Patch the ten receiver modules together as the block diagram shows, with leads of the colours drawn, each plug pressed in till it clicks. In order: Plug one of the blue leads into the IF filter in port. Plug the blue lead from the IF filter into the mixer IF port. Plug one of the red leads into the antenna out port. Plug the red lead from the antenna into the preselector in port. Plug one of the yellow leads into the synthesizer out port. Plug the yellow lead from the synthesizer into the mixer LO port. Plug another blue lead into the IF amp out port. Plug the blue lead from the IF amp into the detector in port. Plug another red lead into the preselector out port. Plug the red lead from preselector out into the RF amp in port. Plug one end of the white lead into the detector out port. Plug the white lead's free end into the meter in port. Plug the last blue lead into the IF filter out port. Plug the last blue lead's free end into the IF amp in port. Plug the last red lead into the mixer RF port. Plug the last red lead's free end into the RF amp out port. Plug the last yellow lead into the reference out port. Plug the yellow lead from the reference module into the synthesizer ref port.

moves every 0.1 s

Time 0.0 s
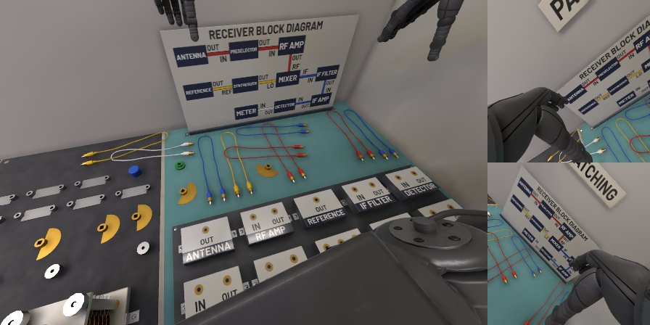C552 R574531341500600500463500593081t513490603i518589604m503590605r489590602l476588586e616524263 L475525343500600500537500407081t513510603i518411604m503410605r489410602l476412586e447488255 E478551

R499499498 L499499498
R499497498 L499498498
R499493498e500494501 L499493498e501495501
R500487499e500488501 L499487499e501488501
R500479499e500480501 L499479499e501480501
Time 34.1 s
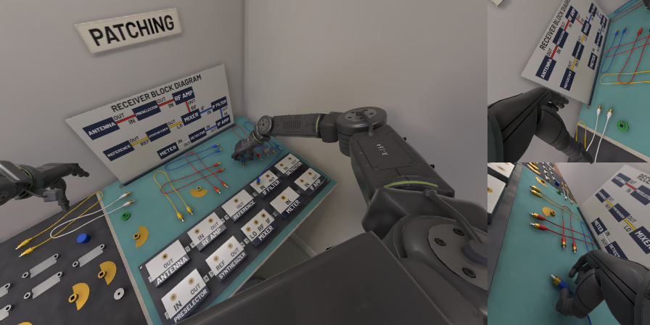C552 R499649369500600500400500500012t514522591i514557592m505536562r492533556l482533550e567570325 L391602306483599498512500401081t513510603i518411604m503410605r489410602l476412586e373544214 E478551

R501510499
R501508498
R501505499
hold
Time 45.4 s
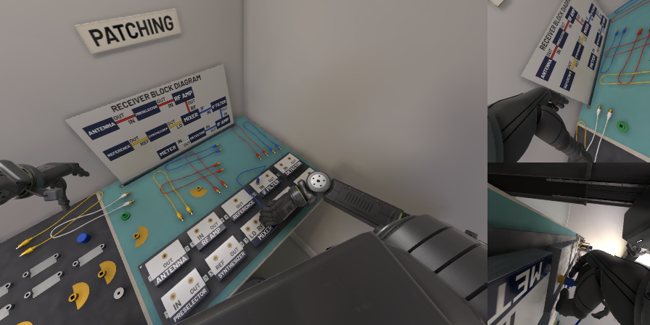C552 R513641308423557529461493408012t515522591i514557592m505536562r492534556l482532550e605601267 L390602306483598498512500401081t513510603i518411604m503410605r489410602l476412586e372544215 E478551

R502496498
R505491497500501499500
R510483495499503499500
R514475495499506498500m500500499
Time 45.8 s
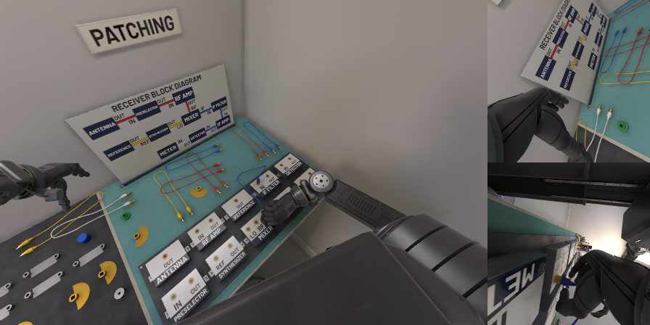C552 R515639307424558529459493409013t515522591i514557592m505537565r492534556l482532550e606601264 L391603306483599498512500401081t513510603i518411604m503410605r489410602l476412586e373544215 E478551

R515466496498513496500e520475485
R513458500497520493500m500500498e521471485
R510453511495528490500m500500498
R507450524493534489500
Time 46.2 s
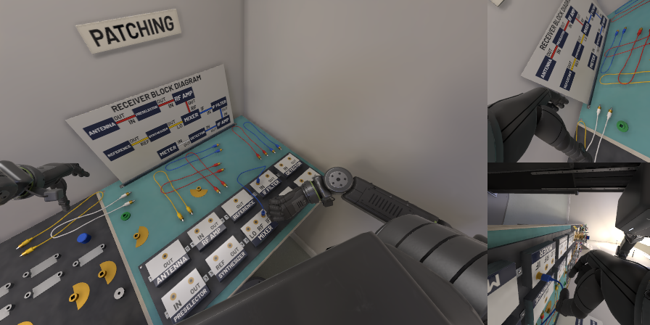C552 R520627308435564541442494419013t515522591i514557592m505537563r492534556l482532550e613592260 L391602306483599498512500401081t513510603i518411604m503410605r489410602l476412586e373544215 E478551

R506451543491539490500
R504455556489541491500
R501462558488542492500
R498470552487541493500
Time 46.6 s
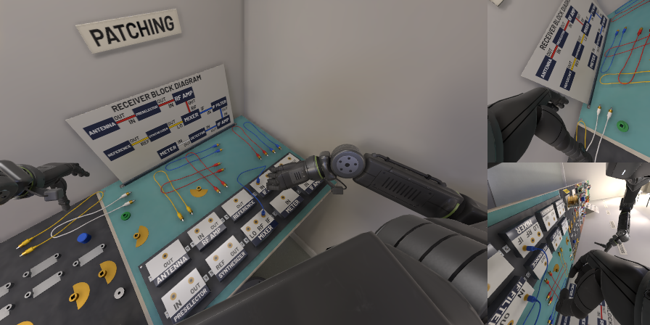C552 R523613324466577554412495452012t515522591i514557592m505537562r492534556l482532550e617581270 L390603306483599498512500401081t513510603i518411604m503410605r489410602l476412586e373544215 E478551

R495478542487541495500
R495484534486541496500e489480544
R497487527486542498500e483508533
R499488523487542500500
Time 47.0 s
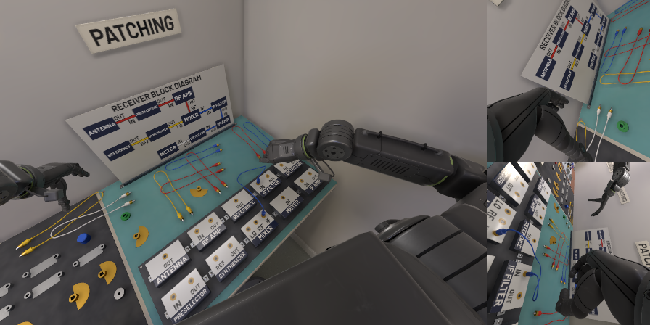C552 R522608336496587550400497497012t515522591i514557592m505537562r492534556l482532550e614572285 L391603306483599498512500401081t513510603i518411604m503410605r489410602l476412586e373544215 E478551

R501490523491542504500
R503490527495542507500
R504491533494542509500e475525520
R505491538489540509500e476510528
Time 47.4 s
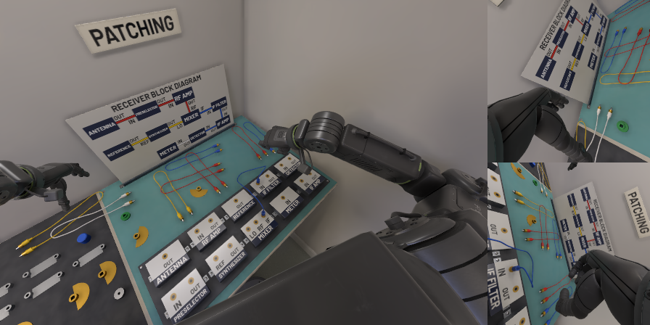C552 R523605345511591539410493544012t515522591i514557592m505537562r492534556l482532550e606584291 L391602306483599498512500401081t513510603i518411604m503410605r489410602l476412586e373544215 E478551

R505492541484537508500e475498534
R505493539482532506500e475494534
R504494531485524505500e481490527
R503495521490517503500e489488519
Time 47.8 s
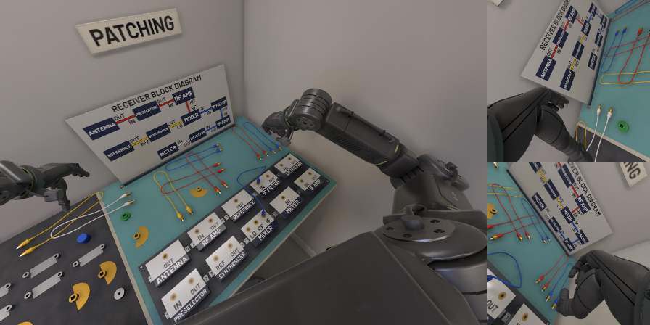C552 R525603356515597518432497573012t515522591i514557592m505537562r492534556l482532550e598583301 L391603306483599498512500401081t513510603i518411604m503410605r489410602l476412586e373544215 E478551

R502497510495509502500e495490511
R502498504
R501499500
hold
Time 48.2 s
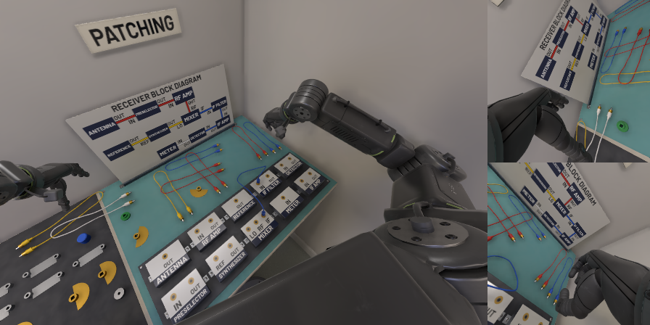C552 R525602360514599510440500580012t515522591i514557592m505537562r492534556l482532550e597580304 L391602306483599498512500401081t513510603i518411604m503410605r489410602l476412586e373544215 E478551

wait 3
Lm500501500
Li498500500m500516499r500509501l500502501
Li497500500m500537488r500536496l502520506
Li496500500m501546468r502553473l505545497
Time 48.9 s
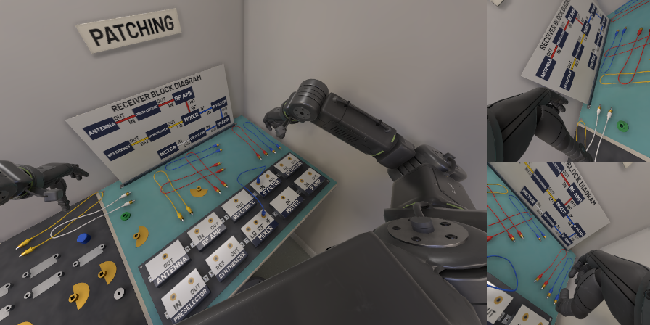C552 R525602360514599510440500580012t515522591i514557592m505537562r492534556l482532550e597580304 L391602306483599498512500401081t513510603i517411604m503422605r489417603l477414587e373544215 E478551

Lm502534464r502542457l506551473
Li498500500m501514475r502518463l503530461
Ll502509470
Lm500501495l500500489
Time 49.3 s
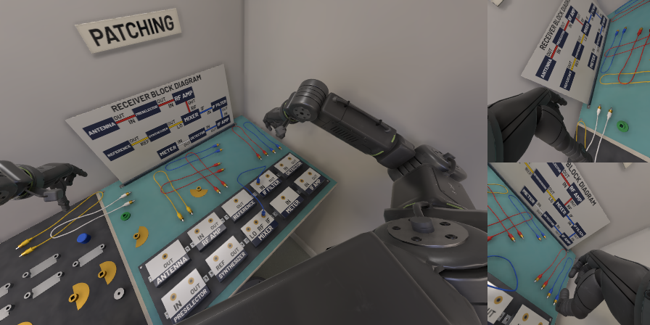C552 R525602360514599510440500580012t515522591i514557592m505537562r492534556l482532550e597580304 L391602306483599498512500401061t513511603i513411604m505463567r491467559l482468555e373544215 E478551

Lm500500496r500500496l501500496
Lr500499497 B499495500
Lr500500498l500499498 B497483499
Lr500500499 B495468499
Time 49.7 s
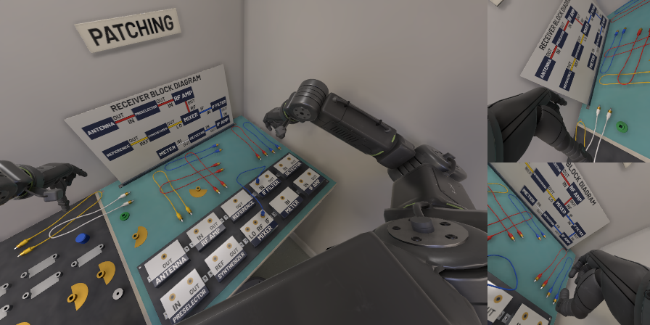C552 R526602360514598510440500580012t515522591i514557592m505537562r492534556l482532550e600580304 L391603306484599498512500401061t513511603i513411604m505463563r492466556l482467550e375544215 E478551

B493461498
B493464498
B496477499
hold
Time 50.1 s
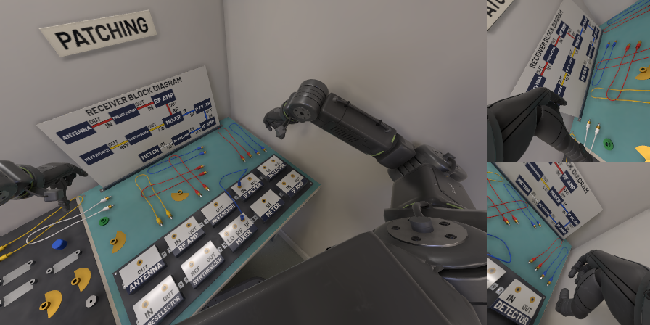C551 R524602360513599510440500580012t515522591i514557592m505537562r492534556l482532550e596580305 L390602306482598498512500401061t513511603i513411604m505463563r492467555l482467550e371544215 E478551

R495500500 L497501501
B501507500
B502509500
hold
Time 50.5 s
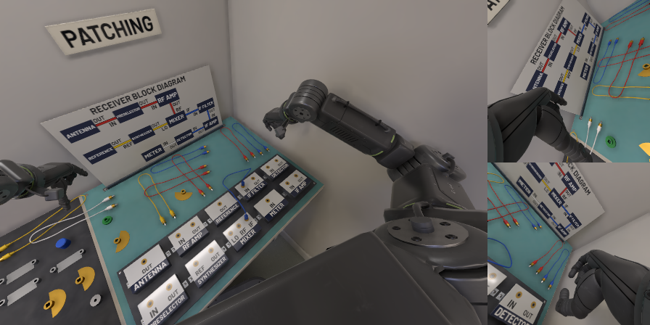C552 R525602359514599510440500580012t515522591i514557592m505537562r492534556l482532550e597580303 L391602306483598498512500401061t513511603i513411604m505463563r492467555l482467550e373544214 E478551

hold
hold
hold
hold
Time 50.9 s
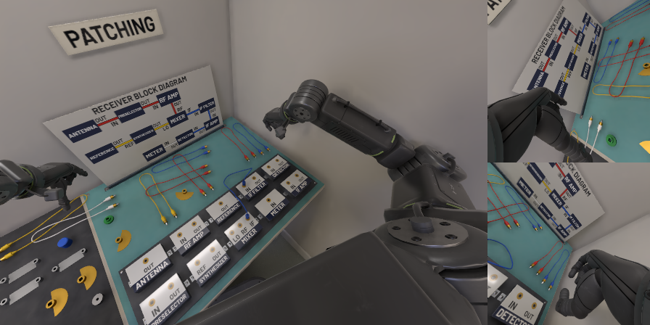C552 R525602360514599510440500580012t515522591i514557592m505537562r492534556l482532550e597580304 L391602306483599498512500401061t513511603i513411604m505463563r492467555l482467550e373544215 E478551

hold
hold
hold
hold
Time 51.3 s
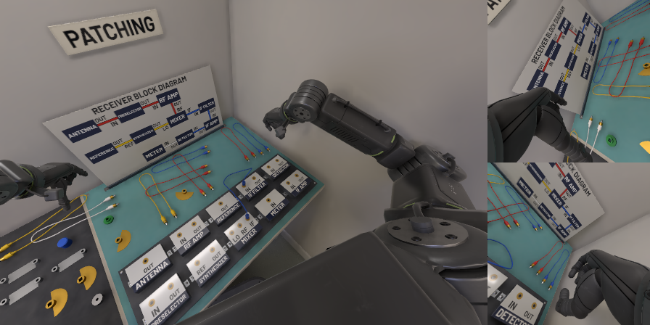C552 R525602360514599510440500580012t515522591i514557592m505537562r492534556l482532550e598580304 L391602306483599498512500401061t513511603i513411604m505463563r492467555l482467550e373544215 E478551

hold
hold
hold
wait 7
L506501504502500501500t500495501i500505501
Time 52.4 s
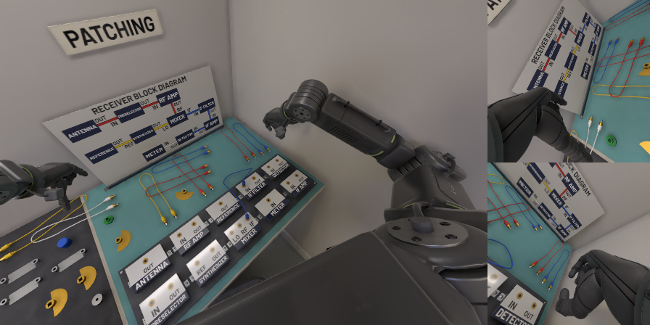C552 R525602360514599510440500580012t515522591i514557592m505537562r492534556l482532550e597580304 L391602306483599498512500401061t513510603i513411604m505463563r492467555l482467550e373544215 E478551

L514503509505500502500t500491500i500510498
L526507519512499505500t500489495i500511494
L538511528519499506500t500487489i500512488
L551514538525499505500t500489487i500511489
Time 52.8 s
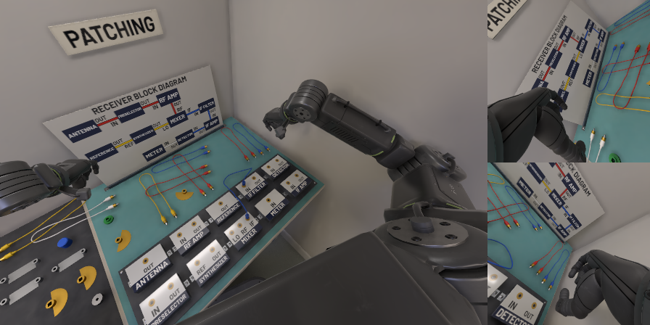C552 R525602360514598510440500580012t515522591i514557592m505537562r492534556l482532550e597580304 L397604312478597508512511401040t513497599i513426598m505463563r492467555l482467550e373544222 E478551

L560516545526500502500t501489491i501510493e512519563
L565517551522501497500t501489496i501510498e518521570
L567518553515502493500i501505500e525521572
L566518554509503490500t500496500i500505500e531520570
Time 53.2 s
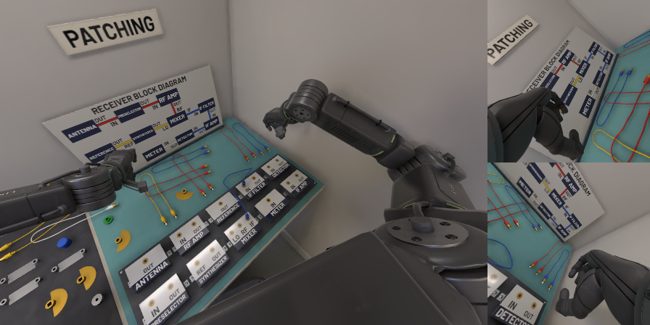C552 R525602360514598510440500580012t515522591i514557592m505537562r492534556l482532550e597580304 L420610331480593532513535407020t514483591i514439592m505463563r492467555l482467550e378550243 E478551

Re499501500 L565519553506504489500i501505500e536521565
L563521552504504489500e539523558
L561525551502503489500t500499500i500502500e544526554
L555534547493502490500t501496500e549524551
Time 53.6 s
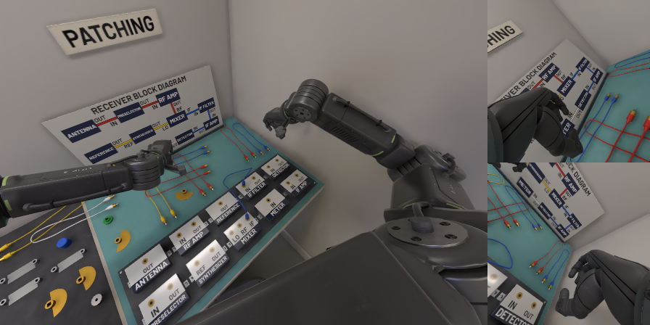C552 R525602359514598510440500580012t515522591i514557592m505537562r492534556l482532550e597580304 L440618348493593536513537408016t514481591i514443592m505463563r492467555l482467550e390557263 E478551

L548543544482501491500t500499499i500502499e555516549
L538552537467500493500t500493498i501508497m500500498r500499498l500500499
L529554530459499495500t500499500i500501500m501500500r500499500l501500500
L521547520467499496500t501494499i501504499m500500499r500500499l500500499
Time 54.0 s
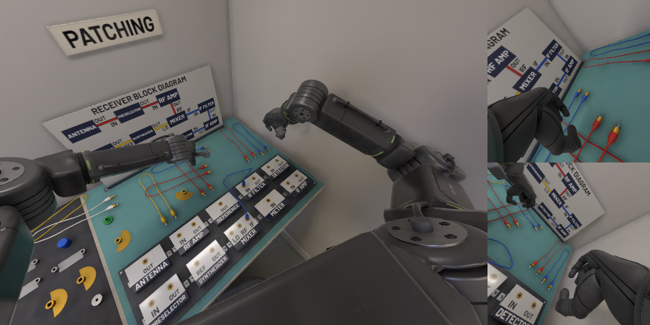C552 R525602359514598510440500580012t515522591i514557592m505537562r492534556l482532550e597581304 L452634359499600507515507401009t514477590i515447590m505463562r492466554l482467550e410562279 E478551

L514538511481500497500t500501501i499496502m500500501r500500501l500500501
L507527504493500498500
L501518500i499496501r500500501
L499510499
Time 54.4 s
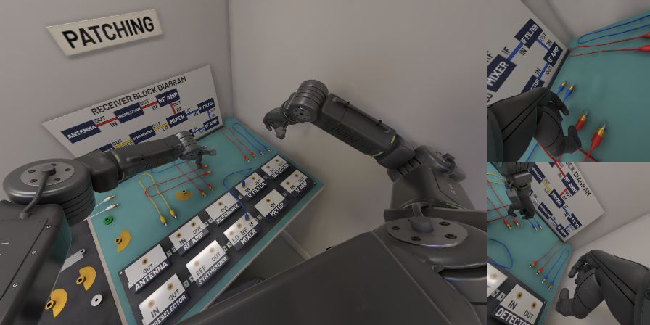C552 R525602359514599510440500580012t515522591i514557592m505537562r492534556l482532550e597581304 L455645361501599489515489402012t514477591i514443592m505463562r492466555l482467550e421568283 E478551

hold
hold
L500499499
hold
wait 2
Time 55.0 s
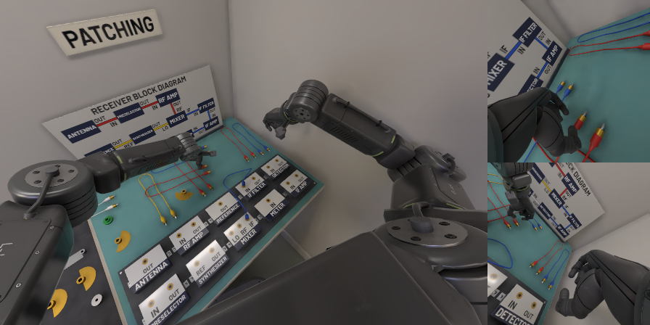C552 R525602359514599510440500580012t515522591i514557592m505537562r492534556l482532550e597581303 L455646361501599490516490402012t514478591i514443592m505463562r492466555l482467550e421569283 E478551

hold
L498499498
hold
L498499497
hold
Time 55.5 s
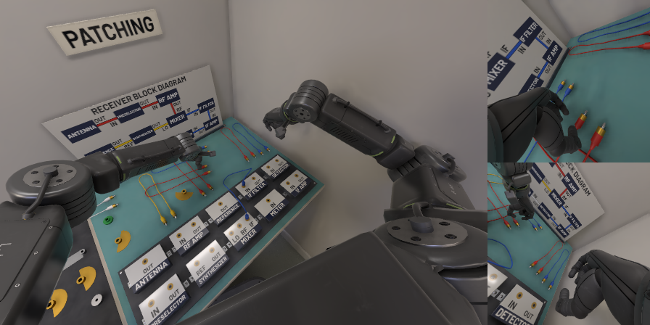C552 R525602359514599510440500580012t515522591i514557592m505537562r492534556l482532550e597581303 L455646361501599490515490402012t514478591i514443592m505463562r492466555l482467550e421569283 E478551

L499499498
hold
hold
L500504499501502500500t500501500
L501509499502503500500
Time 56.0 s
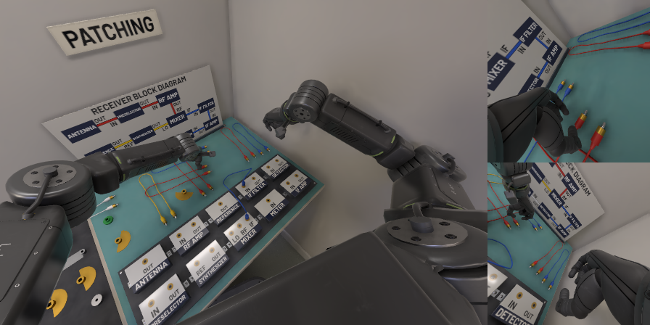C552 R525602359514599510440500580012t515522591i514557592m505537562r492534556l482532550e597581303 L455647361501600490515490402013t514478591i514443592m505463562r492466555l482467550e421569283 E478551

L501513499503504500500
L501513498503503500500
L500512498
L499510498e505505501
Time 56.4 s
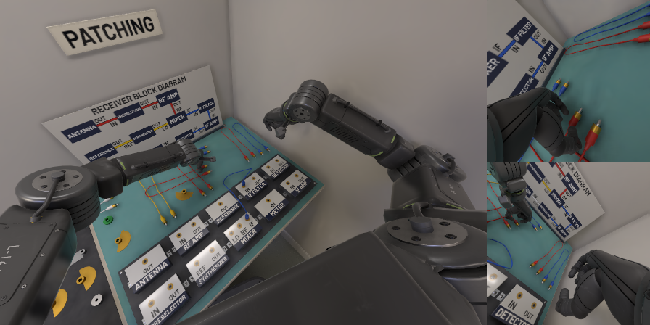C552 R525602359514599510440500580012t515522591i514557592m505537562r492534556l482532550e597581303 L455651361501600493511493401013t514478591i514443592m505463562r492466555l482467550e422572283 E478551

L499508498
L499505498
L500502498
hold
Lt500497500i500503500
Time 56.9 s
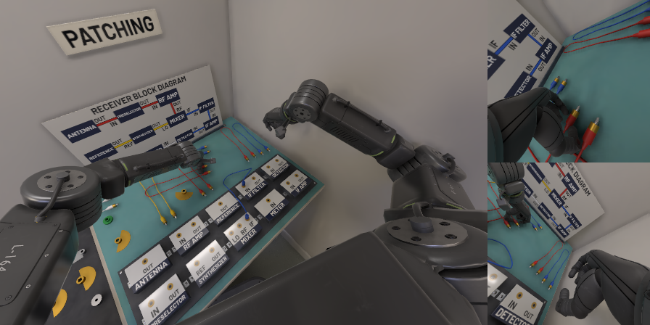C552 R525602359514599510440500580012t515522591i514557592m505537562r492534556l482532550e597580304 L455653361501600493511493401013t514478591i514443591m505463562r492466555l482467550e422572283 E478551

Lt501495500i501505500
hold
Lt500497500i500505500
Li500505501
